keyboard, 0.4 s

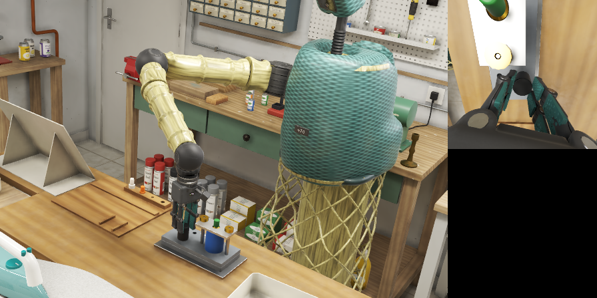R -38 941 1580, 0 100 1, -79 0 -62, 33. Camera 1042, 4 39 92, 100 -9 0

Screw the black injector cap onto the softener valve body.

> z15
